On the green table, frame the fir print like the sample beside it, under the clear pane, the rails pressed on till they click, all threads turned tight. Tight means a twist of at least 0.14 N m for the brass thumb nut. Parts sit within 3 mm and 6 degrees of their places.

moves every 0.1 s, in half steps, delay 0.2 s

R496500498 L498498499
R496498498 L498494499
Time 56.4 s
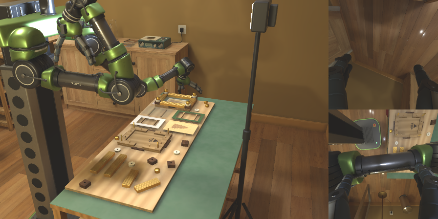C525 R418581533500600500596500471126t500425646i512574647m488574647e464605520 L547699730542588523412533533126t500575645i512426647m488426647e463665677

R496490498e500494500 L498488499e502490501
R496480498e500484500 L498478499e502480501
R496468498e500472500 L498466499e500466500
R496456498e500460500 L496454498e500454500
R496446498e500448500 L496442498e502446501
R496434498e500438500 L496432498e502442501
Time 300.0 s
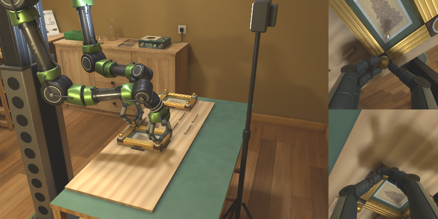C525 R495670536495600498405494468002t500490640i512502642m488516647e395614543 L465671583505600503410505457014t500519644i512484647m488490646e413616645

Rt500487504i500522505m500503499 L500498500500360500500t500498500
Rt500494503i500525506m500500499 L497498501500344500500m500502499
Rt500499501i500526506m500499499 L497498501498336499500m500503499
Rt500502501i500516504 L498498499498350499500t500504502i500506500m500499501
Ri500499500m500499500 L501498498496390498500m500498501
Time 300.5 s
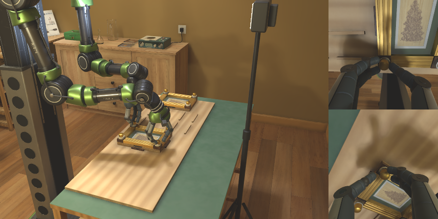C525 R495671536494600498405494468026t500477645i512516644m488523647e395614543 L465671582502600506452507412017t500520644i512484647m488488646e406616651

Ri500492499 L501498498496436498500i500506500
Ri500491499 L501500498498474499500t500499500i500502499m500500501
L498500499500508500500t500488496i500509496m500508497
L496500500500556500500t500479491i500516492m500516493
L496498500501602498500t500476488i500520490m500520490
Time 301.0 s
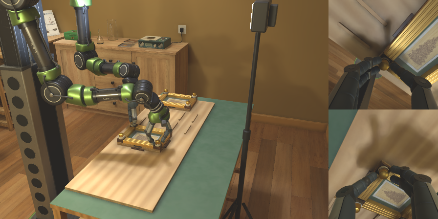C525 R494671537494600498406494468027t500478646i512523647m488521647e395614543 L465671582498600506520506402018t500522645i512488647m488486647e400616656

Rt500499500 L496498500500636500500t500478490
L496498500498654499500i500520490m500517492
L497498501497660501500i500521490m500516493
L497498501497650501500
L499496497497606501500i500524488m500511495
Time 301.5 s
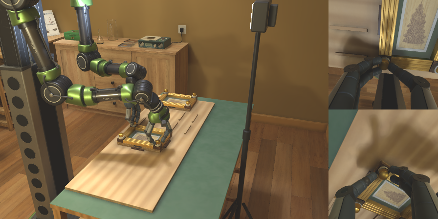C525 R494671537494600498406494468027t500478646i512521647m488521647e395614543 L465671583503600506452507413010t500517643i512489646m488492645e405616652

L500496496499560502500i500526487m500507497
Li500528486m500504498
Li500529485m500501500
hold
hold
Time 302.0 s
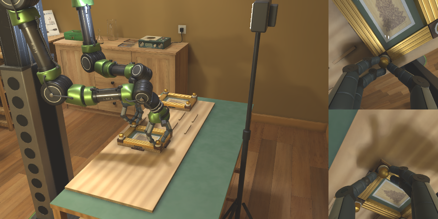C525 R494671537494600498406494467027t500478646i512521647m488521647e395614543 L465671583505600503412506453006t500516643i512486648m488500642e412616646

hold
Lt500483492i500528486m500499500
Lt500492497i500513495m500499500
Lt500501500i500499500
Lt500502500i500499500m500498500
Lt500503500i500498500m500497500
Lt500504500i500497499m500496500
Lm500495501
Lt500501500m500495501
Rt500498500i500502500m500502500 Lt500498500i500498500m500493502
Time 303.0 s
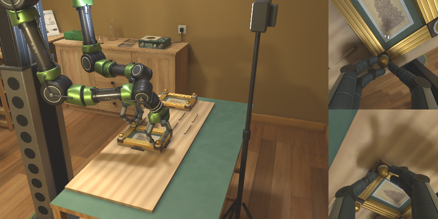C525 R494671537494600498406494468027t500477646i512521647m488521647e395614543 L465671583505600503412506454012t500519643i512482648m488498642e412616646

R497482501t500490500i500510500m500510500 L502482501499498497500t500509501i500489500m500473504
R496460498t500482500i500518500m500518500 L502460501497498497500t500519502i500481499m500460504
R486432492500496500500t500481500i500519500m500519500 L511428509491498492500t500523502i500479499m500456501
R471410481501492498500 L526402522481496483500m500479501
R447402467501480498500 L550394536485470489500m500495500
